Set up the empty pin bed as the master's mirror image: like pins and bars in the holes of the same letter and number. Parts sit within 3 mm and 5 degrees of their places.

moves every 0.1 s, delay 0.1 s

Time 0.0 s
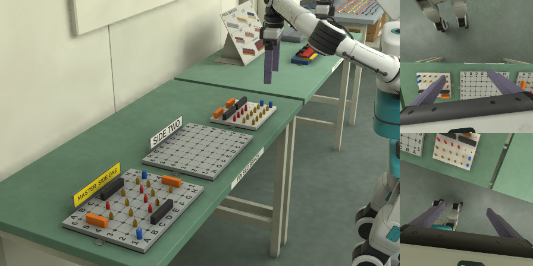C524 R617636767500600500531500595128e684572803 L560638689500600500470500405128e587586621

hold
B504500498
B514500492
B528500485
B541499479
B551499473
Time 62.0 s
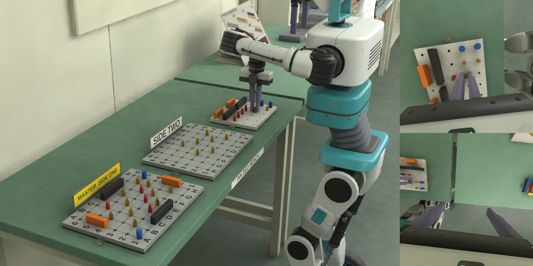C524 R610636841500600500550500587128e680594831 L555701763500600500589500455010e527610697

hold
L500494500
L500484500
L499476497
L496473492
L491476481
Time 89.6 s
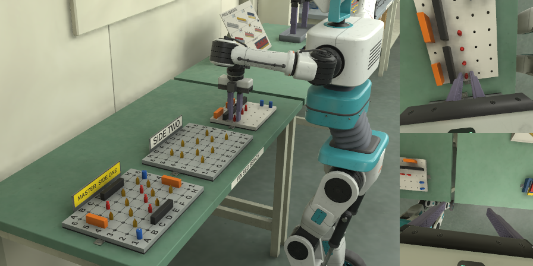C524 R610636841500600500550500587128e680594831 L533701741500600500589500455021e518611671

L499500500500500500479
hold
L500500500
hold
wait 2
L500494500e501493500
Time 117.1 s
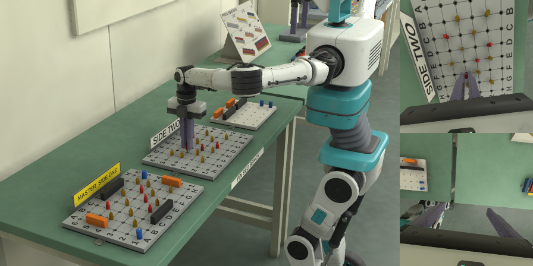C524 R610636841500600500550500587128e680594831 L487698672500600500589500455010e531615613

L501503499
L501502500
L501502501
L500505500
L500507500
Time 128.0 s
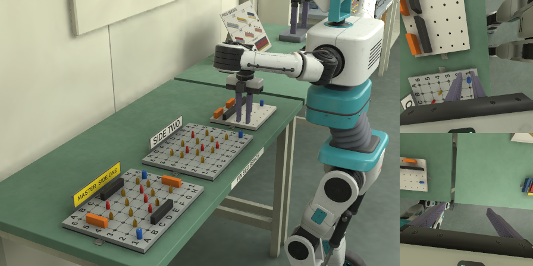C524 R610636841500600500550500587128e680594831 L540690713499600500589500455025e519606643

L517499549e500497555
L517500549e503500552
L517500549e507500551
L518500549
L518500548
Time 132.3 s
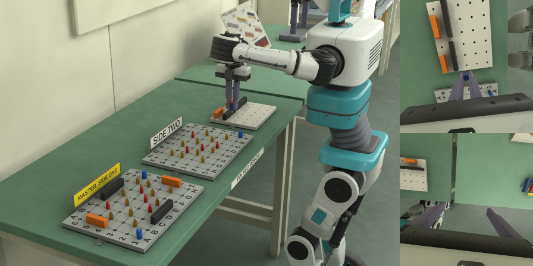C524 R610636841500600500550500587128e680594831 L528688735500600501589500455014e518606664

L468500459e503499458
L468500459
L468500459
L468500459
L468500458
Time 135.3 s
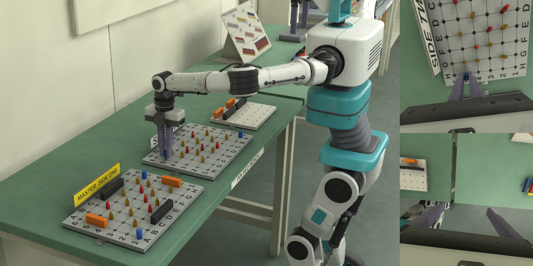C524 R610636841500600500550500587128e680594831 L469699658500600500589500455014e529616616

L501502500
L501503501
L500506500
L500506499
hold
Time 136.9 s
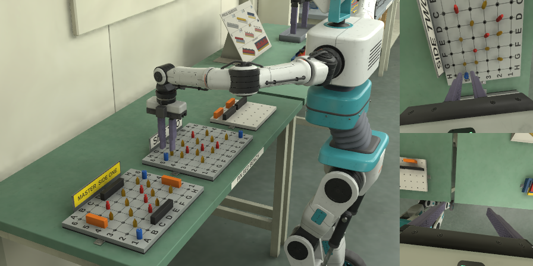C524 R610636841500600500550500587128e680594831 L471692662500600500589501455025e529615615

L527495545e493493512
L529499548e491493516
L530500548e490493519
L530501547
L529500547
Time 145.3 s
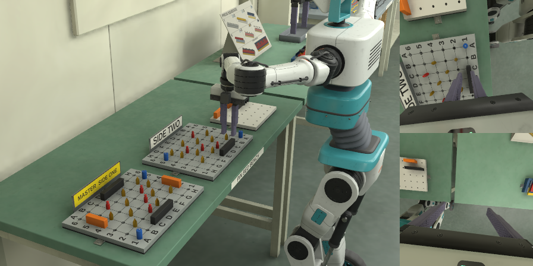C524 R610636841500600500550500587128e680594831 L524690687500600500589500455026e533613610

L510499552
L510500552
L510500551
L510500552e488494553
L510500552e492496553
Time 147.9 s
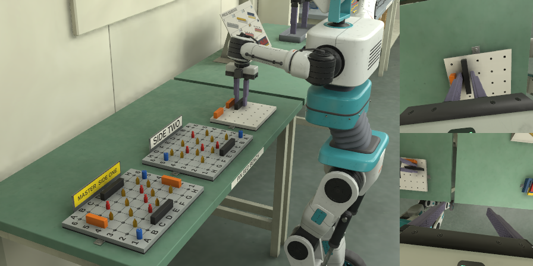C524 R610636841500600500550500587128e680594831 L542701781500600500589500455026e534618708

L499500500
hold
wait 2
L500499500
L500490500
L500480499
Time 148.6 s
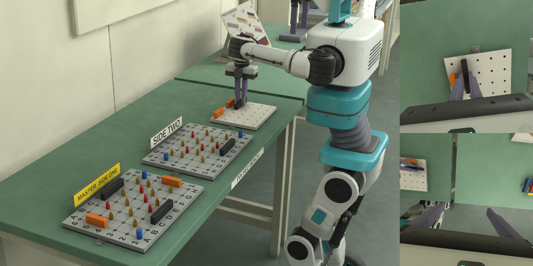C524 R610636841500600500550500587128e680594831 L542701781500600500589500455015e534618708

L497473496
L491472489
L481479475e484483475
L472489462e478487463
L468496456e477493457
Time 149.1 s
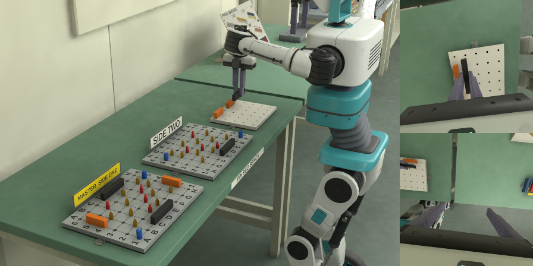C524 R610636841500600500550500587128e680594831 L538689775499600500589501455015e530610701

L467499456e480497457
L467499457e484497458
L467500457
L467500456
L467500456
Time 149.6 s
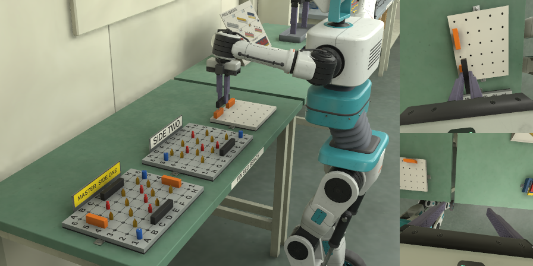C524 R610636841500600500550500587128e680594831 L520688752500600501589500455015e519608677

L468500456
L468500456
L467500456
L467500457e502500465
L467500457e503500469
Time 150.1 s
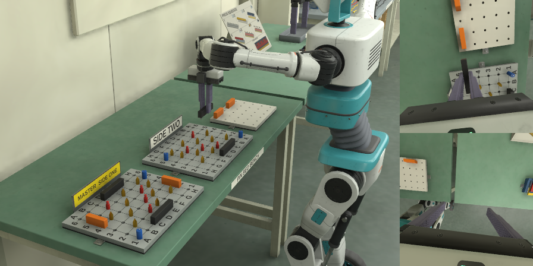C524 R610636841500600500550500587128e680594831 L502688728500600500589500455015e517609654

L467500456e504502470
L467500456e505503472
L468500457e505504476
L470500460e505503480
L474501465
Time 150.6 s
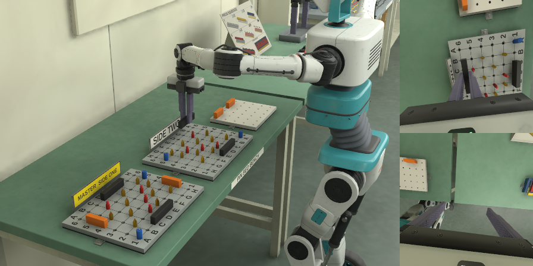C524 R610636841500600500550500587128e680594831 L484688704500600500589500455015e519610638

L479503473
L485506481
L491511488
L496515494
L498517498
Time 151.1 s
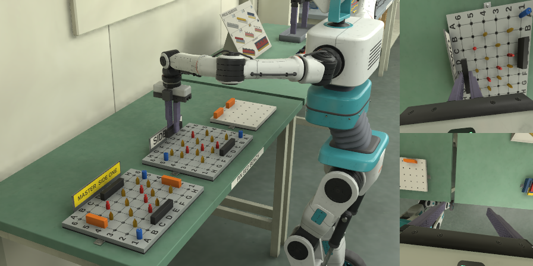C524 R610636841500600500550500587128e680594831 L474691690500600500589500455015e521613633

L499516500
L500511501
hold
hold
hold
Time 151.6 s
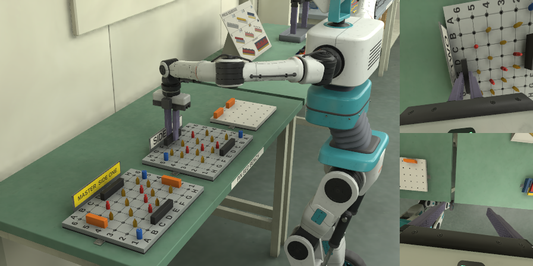C524 R610636841500600500550500587128e680594831 L473697690500600500589500455015e520615633

hold
L501503500
L501506500
L501505499
L501502499
L501502500
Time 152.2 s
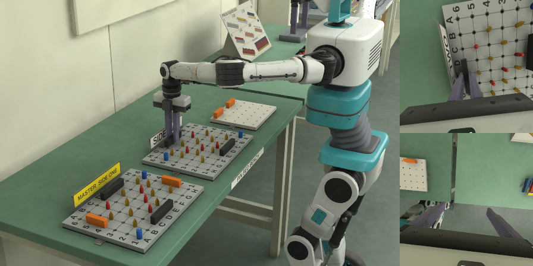C524 R609636841500600500550500587128e680594831 L473699690500600500589500455015e520616633

L501502500
L500505500
L500507500
hold
hold
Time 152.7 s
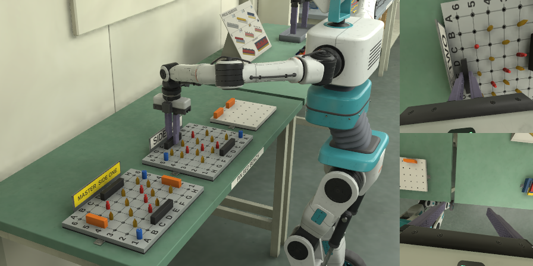C524 R610636841500600500550500587128e680594831 L473701690500600500589500455015e520617633

L500501500500500500510
hold
hold
hold
L500498500
L500488500
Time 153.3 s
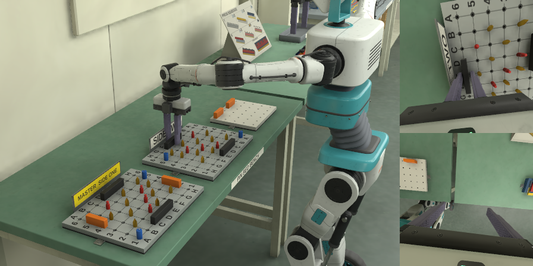C524 R610636841500600500550500587128e680594831 L473702690500600500589500455025e520617633

L500478501
L505476507
L510479515
L517486527e497490512
L524493536e495491519
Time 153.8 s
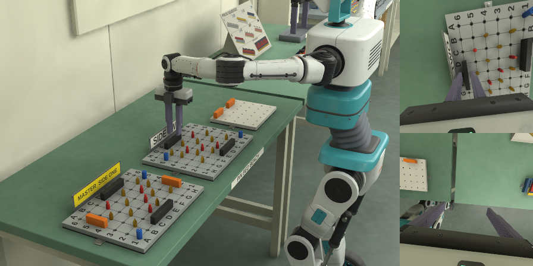C524 R610636841500600500550500587128e680594831 L475692693500600500589500455025e520614633

L527497540
L528499540
L528500540
L528501540
L527500541
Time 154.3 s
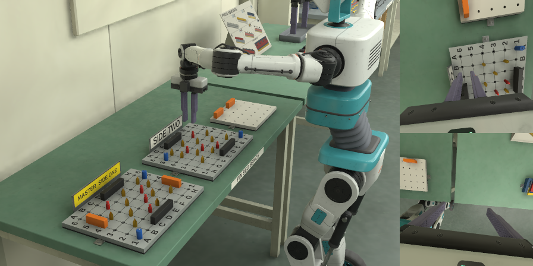C524 R610636841500600500550500587128e680594831 L490690714500600500589500455025e518611645

L527500541
L527500540e499497534
L527500540e501496534
L527500541e503498535
L527500540e505499536
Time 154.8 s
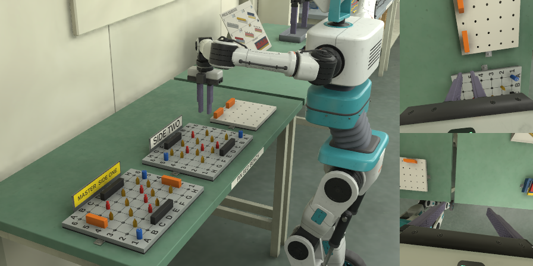C524 R610636841500600500550500587128e680594831 L505690736500600500589500455025e517609663

L525501536
L521503530
L514507519
L506511510
L502517504
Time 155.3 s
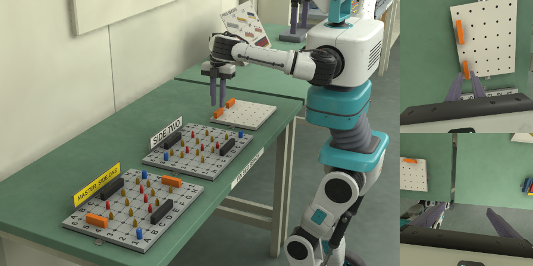C524 R610636841500600500550500587128e679594831 L517692753500600499589500455025e520610680

L500521501
L500519500
L500514500
L500507500
hold
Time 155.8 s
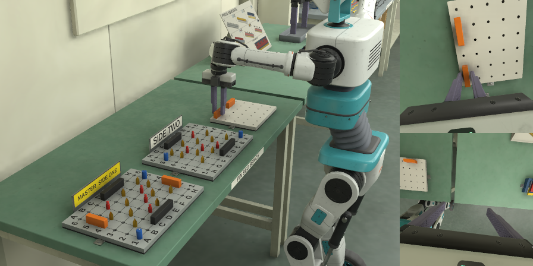C524 R610636841500600500550500587128e680595831 L517701754500600500589500455025e520615682

hold
L500500500500500500475
hold
hold
hold
L500498500
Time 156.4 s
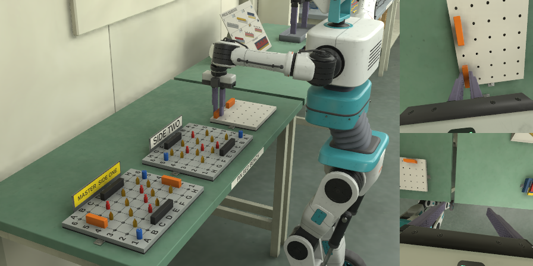C524 R610636841500600500550500587128e680595831 L517701754500600500589500455015e520615681

L500489500
L500479500
L499474498
L499473496500498500500
L497479492500492499500
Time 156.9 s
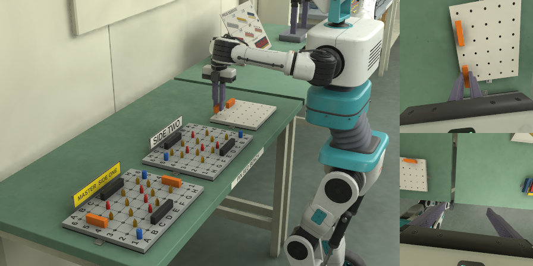C524 R610636841500600500550500587128e680595831 L517694754500600500589500455015e520612680

L496488488500485499500
L495496486500482500500
L494499486500481500500
L495500486499481500500
L496500486499481500500
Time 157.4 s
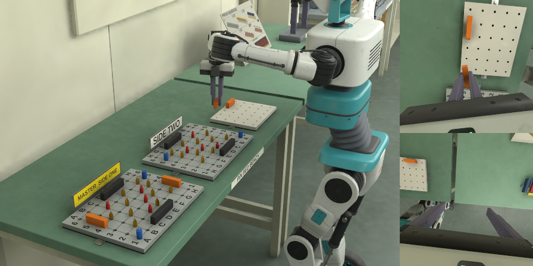C524 R610636841500600500550500587128e680595831 L515688748500600501598500479015e519608673

L495500486500482500500
L495500486500482500500
L495500485500481500500e499494487
L495500486500481500500
L495499486500482500500
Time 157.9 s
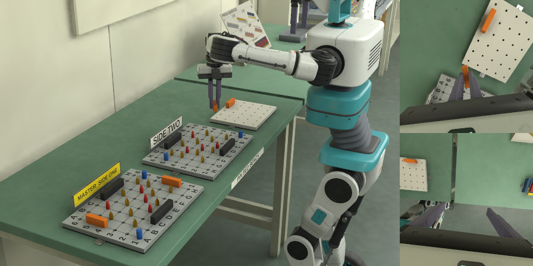C524 R609636841500600500550500587128e680594831 L512688740500600500599500515015e518606666

L495500486499482500500
L495500486499481500500
L495500486500481500500
L495500486500482500500
L495500486500482500500
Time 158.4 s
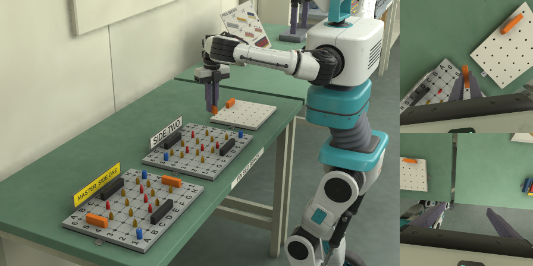C524 R610636841500600500550500587128e680594831 L510688732500600500587500549015e517605659

L495500486500482500500
L495500486500481500500
L495500485500481500500
L496500486500482500500
L496500487499482500500
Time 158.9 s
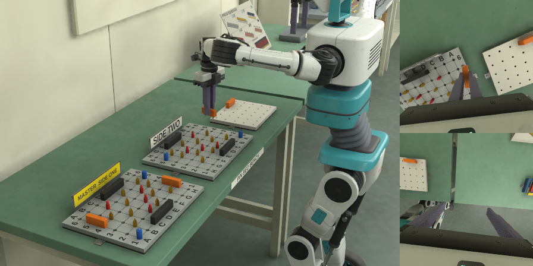C524 R610636841500600500550500587128e680594831 L507688725500600500565500576015e518605652

L496501489499483500500e502496492
L497503491500489500500
L498506494
L499511496
L499516498
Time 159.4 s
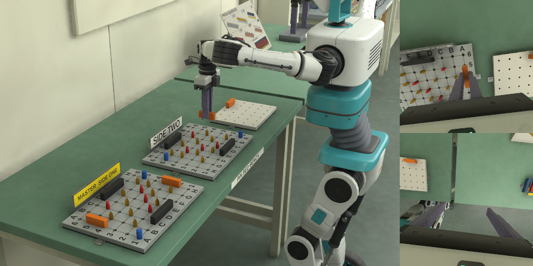C524 R610636841500600500550500587128e680594831 L505689719500600500545500589015e518605647

L500518499
L500516500
L500510500
hold
hold
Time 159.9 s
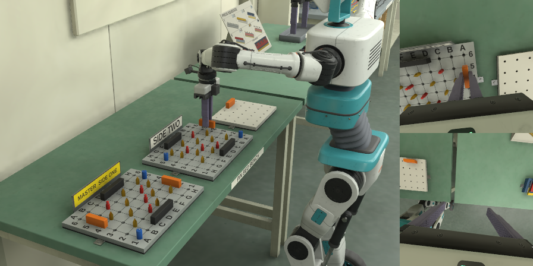C524 R610636841500600500550500587128e680594831 L505697718500600500545500589015e518608648

hold
L500503501
L500506501
L500506499
hold
L501502500
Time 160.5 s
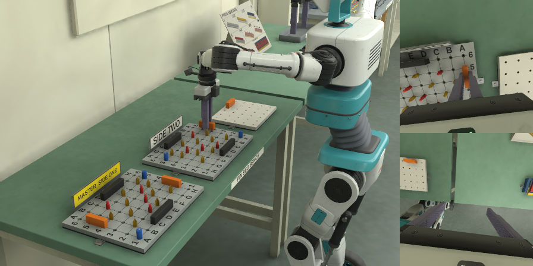C524 R610636841500600500550500587128e680594831 L505699719500600500545500589015e518609648

L501502501
L500504501
L500506500
L500505500
hold
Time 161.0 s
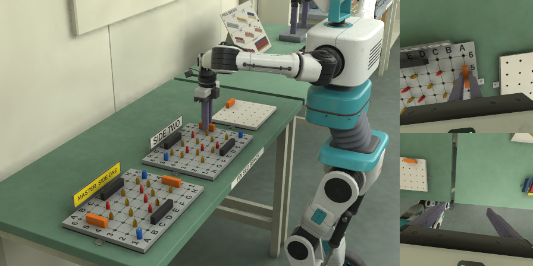C524 R610636841500600500550500587128e680594831 L505701719500600500545500589015e517610648

hold
L500500500500500500511
hold
hold
hold
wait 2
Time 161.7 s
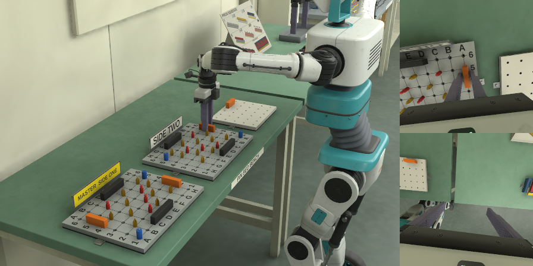C524 R610636841500600500550500587128e680594831 L505701719500600500545500589026e517610648

L500498500
L500489500
L500479501
L502476504
L504479509500501500500
L506486517500508500500
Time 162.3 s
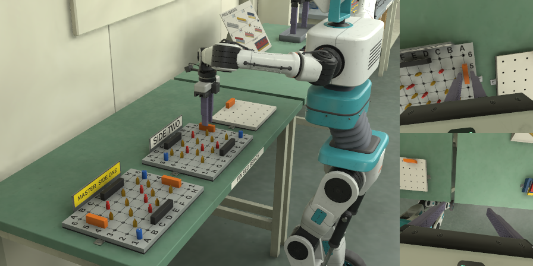C524 R610636841500600500550500587128e680594831 L505694719500600500545500589026e518607648

L509493523500515499500e499494521
L511497525500518499500
L511499525500519500500
L510500525500519501500
L510501525500519500500
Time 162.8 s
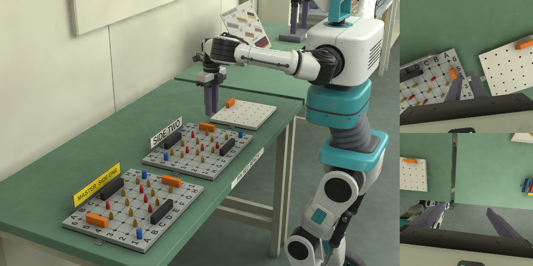C524 R610636841500600500550500587128e680594831 L510690731500600500567500575026e518605658

L510500526500519500500
L510500526501518500500
L511500525501518500500
L511500525500519500500
L510500525500519500500
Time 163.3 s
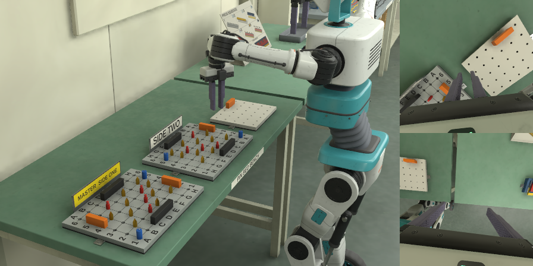C524 R610636841500600500550500587128e680594831 L516690745500600500588500547026e518607671

L510500525501518500500
L511500525501518500500
L511500525500519500500
L510500525500519500500
L510500525501518500500
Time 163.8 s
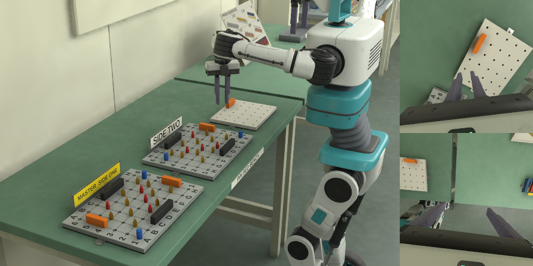C524 R610636841500600500550500587128e680594831 L521690759501600500599499512026e522609685

L510500525501518501500
L510500525500519501500
L511500526500519500500
L511500525501518500500
L509502522501518500500
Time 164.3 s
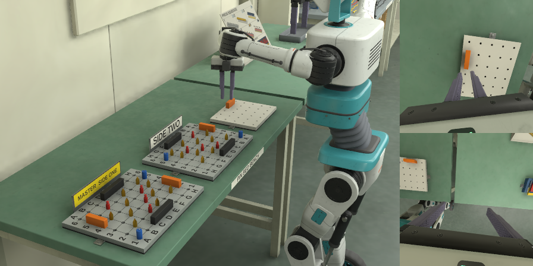C524 R610636841500600500550500587128e680594831 L527690772500600499597500477026e528612698

L507504519500517500500
L505507513500511500500
L503510506
L500516502
L500521501
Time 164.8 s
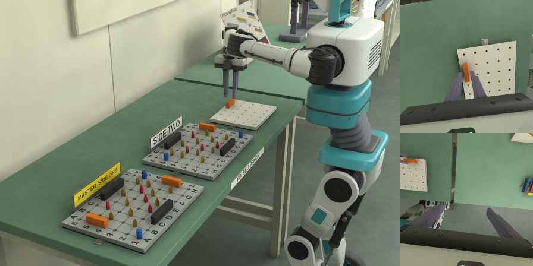C524 R610636841500600500550500587128e680594831 L531693781501600499589499455026e533615707

L500519500
L500513500
L500507500
hold
hold
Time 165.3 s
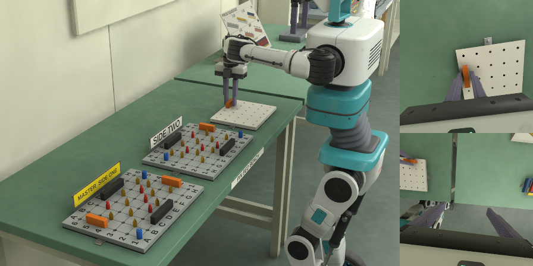C524 R610636841500600500550500587128e680594831 L531701781500600500589499455026e534620707

L500500500
L500500500500500500474
hold
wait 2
L500498500
L500490500
